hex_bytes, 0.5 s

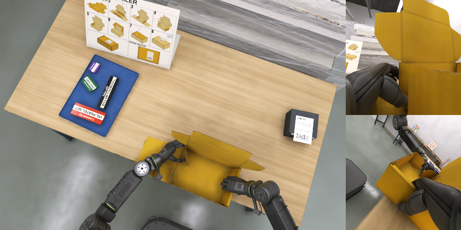R 258 1339 62, 0 100 0, -96 0 29, 21, tips 13 34 103, 17 68 105, 4 67 105, -11 65 102, -23 66 92. L 65 1342 219, 85 53 3, -29 51 -81, 58, tips 20 -9 104, 18 -79 105, 3 -81 105, -11 -81 102, -23 -82 89. Base. Camera 2165, 1 96 28, 100 -1 0

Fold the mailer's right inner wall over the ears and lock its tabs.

8007FB801800800800FF08008008008018068098008008007FE7FA8068008008008027FF80580080080024B800800800800800800800800800800800800800800800800800800
